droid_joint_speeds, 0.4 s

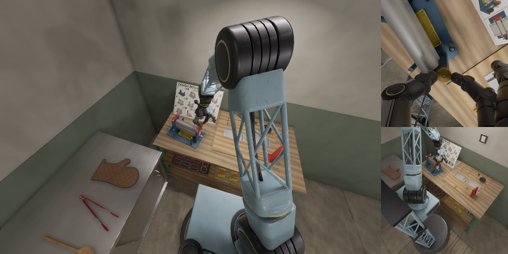R joints -39 34 -12 107 13 40 62, 617 332 1055, 0 1 -100, 73 -68 -1, 24, tips 0 -26 176, 30 96 176, 0 22 178, -30 95 176. Torso joints 631. Base. Head 17 52. Camera 12 249 1774, 59 17 -79, 29 -96 1

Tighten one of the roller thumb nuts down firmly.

[-0.38, 0.07, -0.48, 0.00, 0.39, 0.07, 1.57, 0.94, 0.000, 0.000, 0.000, 0.000, 0.000, 0.000, 0.000, 0.000, 0.000, 0.000, 0.000, 0.000, 0.000, 0.000, 0.000, 0.000, 0.00, 0.00]
